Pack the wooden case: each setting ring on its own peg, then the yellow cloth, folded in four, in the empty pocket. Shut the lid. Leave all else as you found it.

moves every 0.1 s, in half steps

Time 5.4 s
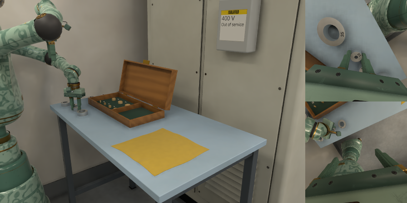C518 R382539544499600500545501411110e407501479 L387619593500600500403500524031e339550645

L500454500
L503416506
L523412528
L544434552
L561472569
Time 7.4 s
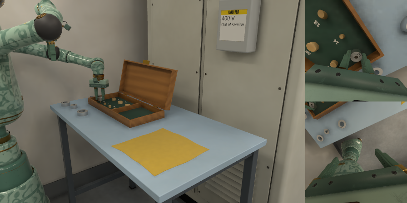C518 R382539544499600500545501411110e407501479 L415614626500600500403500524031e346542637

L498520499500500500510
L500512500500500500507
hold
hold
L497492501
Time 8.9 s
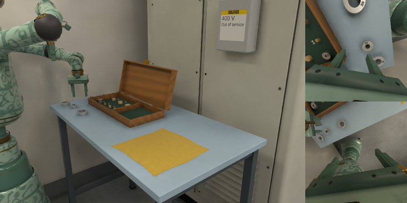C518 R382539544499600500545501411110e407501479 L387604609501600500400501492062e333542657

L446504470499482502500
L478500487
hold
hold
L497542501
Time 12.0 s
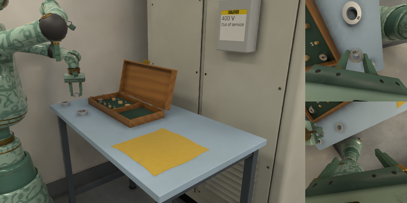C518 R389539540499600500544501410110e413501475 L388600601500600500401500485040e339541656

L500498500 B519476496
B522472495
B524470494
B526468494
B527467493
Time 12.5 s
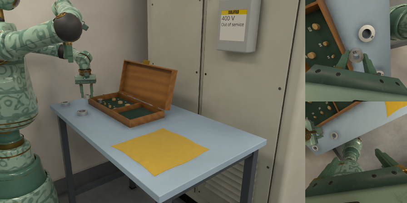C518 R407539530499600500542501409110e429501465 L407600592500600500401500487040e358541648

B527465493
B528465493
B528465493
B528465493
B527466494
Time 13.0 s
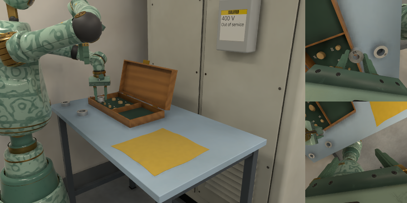C518 R428539517499600500540501408110e448501452 L429600579500600500401500489040e382541636

B526468494
B524470494
B522472495
B520475495
B518478496
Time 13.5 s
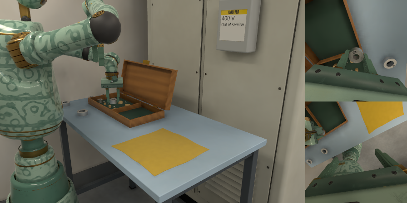C518 R445539506499600500538501408110e464501441 L447600568500600500400500491040e401541626

B515482496
B511486497
B508490498
B505493499
hold
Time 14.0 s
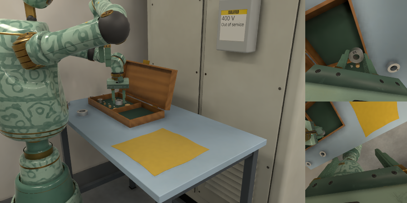C518 R451539502499600500537501407110e471501435 L454600564500600500400500492040e410541622

hold
hold
L479506536
L463514571
L451518590
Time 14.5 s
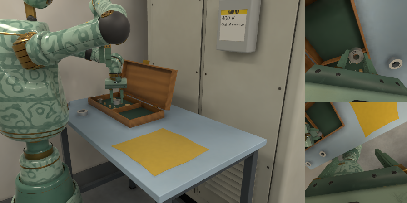C518 R451539502499600501537501407110e471501435 L449602573501600500400500492040e405541627

L451518590
L453518586
L453518586
L452516588
L455514580500502500500
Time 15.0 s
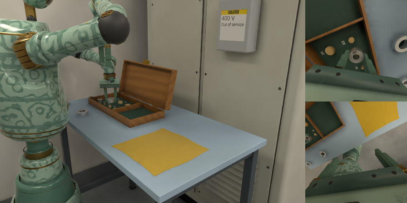C518 R451539502499600500537501407110e471501435 L437607597500600500400500492040e384539641

L472510551
L489504519
hold
hold
hold
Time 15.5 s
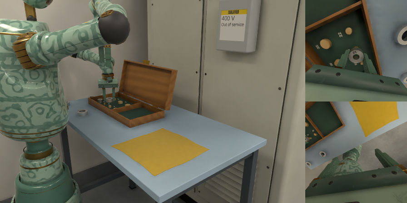C518 R451539502499600500537501407110e471501435 L435608601500600500400500493040e378538644

hold
L499516497
L500532496
L499534497
L500526500
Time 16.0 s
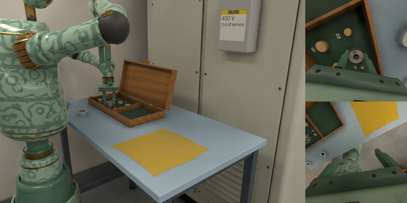C518 R451539502499600500537501407110e471501435 L435613600500600500400500493040e379541643

L498520499
L498518499500500500510
L498512499500500500507
hold
hold
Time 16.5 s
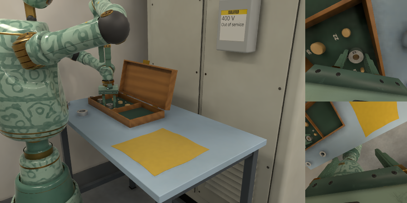C518 R451539502499600500537501407110e471501435 L435617600500600500400500493047e379543642

L499490502
L497454505
L490418513500498500510
L469426537500490500500
L448456564502482501510
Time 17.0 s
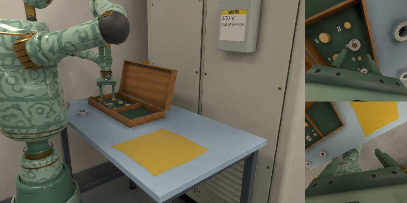C518 R451539502499600500537501407110e471501435 L430604606501600500401501489067e374536646

L433482581499478502500
L429496588499478502505
L429504588499478502500
L430504586502478501500
L429504588502478501500
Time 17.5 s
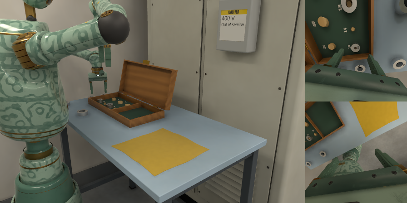C518 R451539502499600500537501407110e471501435 L412604629500600500405500469072e348530649

L429504588500478500500
L429504588500478500500
L435502582502480501500
L458502552502488501500
hold
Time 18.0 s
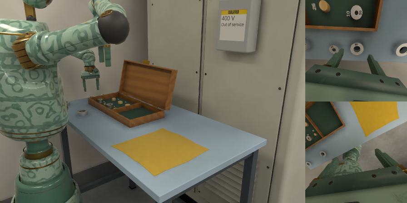C518 R451539502499600500537501407110e471501435 L398605647500600500411500455072e330523646

hold
hold
hold
hold
L496540500
L494578499
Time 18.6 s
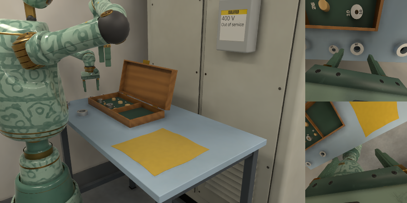C518 R451539502499600500537501407110e471501435 L397607647500600500411500455072e331524647

L494576499
L497548498
L498520499
L498506499
hold
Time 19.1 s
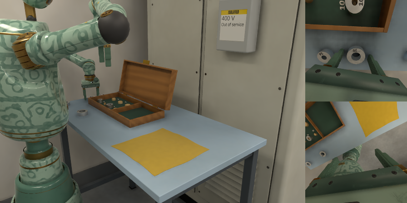C518 R451539502499600500537501407110e471501435 L397619647500600500411500455072e334527647

L500500500500500500460
L500500500500500500460
L500498500500500500460
L498498499500500500490
L500490500500500500490
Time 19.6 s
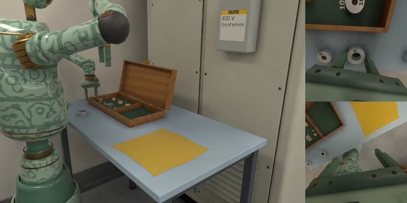C518 R451539502499600500537501407110e471501435 L397619647500600500411500455050e334528647

L500452500500500500490
L505412499500498500500
L526410492500490500500
L551434484500480500500
L578472479500470500500
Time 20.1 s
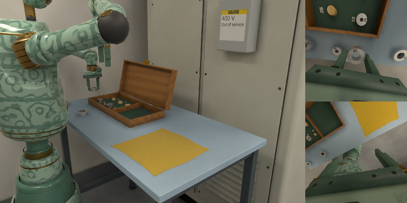C518 R451539502499600500537501407110e471501435 L404602645500600500416500446050e334525647

L595502477500464500500
L600516473500462500500
L600518473501462498500e601532502
L600518473501460498500
L594516474501462498500
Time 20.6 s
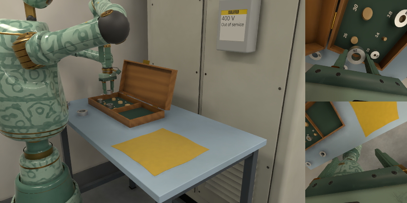C518 R451539502499600500537501407110e471501435 L430607638499600500440499420050e358533649

L561510483501476498500
L523502493
hold
L497498501
L499502502
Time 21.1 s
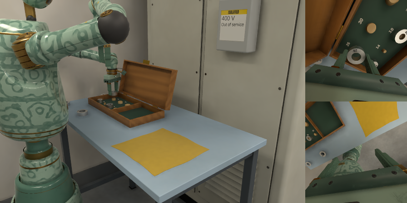C518 R451539502499600500537501407110e471501435 L435608637500600500446500416050e365536647

L500516500
L497532498
L496534500
L497524501
L498518499
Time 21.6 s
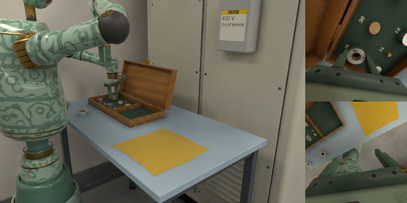C518 R451539502499600500537501407110e471501435 L435615637500600500445500416050e366539647

L498520499500500500510
L498512499500500500506
hold
hold
L499492502
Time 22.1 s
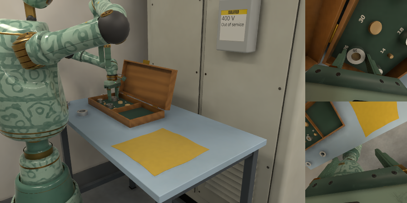C518 R451539502499600500537501407110e471501435 L435617637500600500445500416056e366540646

L497456505
L491420511500502500500
L474426529500514500500
L454456550500526500500
L439484568499534502500
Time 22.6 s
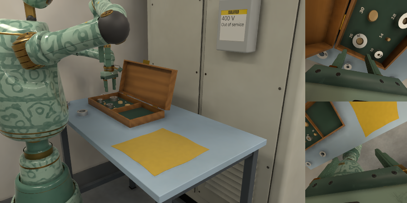C518 R451539502499600500537501407110e471501435 L428603645501600500435501424056e359533649

L433500579499538502503
L433506581500538500500
L438506577500534500500
L462504549500522500500
hold
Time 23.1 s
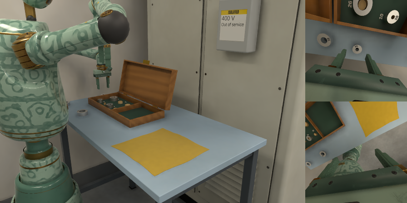C518 R451539502499600500537501407110e471501435 L414605662500600499417500444059e346529649

hold
L501498498
hold
hold
L495540497
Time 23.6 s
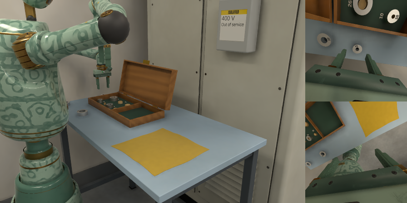C518 R451539502499600500537501407110e471501435 L414605662500600500417500444059e346529649

L491578495
L492574498
L496546500
L498522499
hold
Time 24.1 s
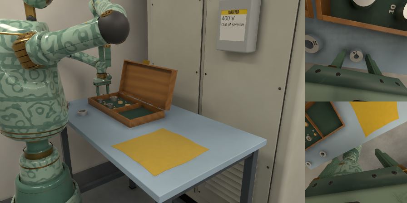C518 R451539502499600500537501407110e471501435 L413619661500600500417500444059e349534649

hold
L498498499500500500460
L498498499500500500460
L500498500500500500460
L500500500500500500465
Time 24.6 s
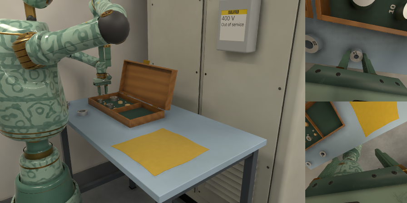C518 R451539502499600500537501407110e471501435 L413619661500600500417500444035e348534649

L501492498
L501458498
L501422494
L506414471500494500500
L512430444500488500500
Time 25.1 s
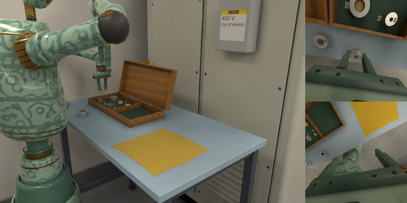C518 R451539502499600500537501407110e471501435 L414605657501600500419500442035e345529649

L518464422499482502500
L522492408499478502500
L523510402500476500500
L521514401500476500500e537512501
L521514401500476500500
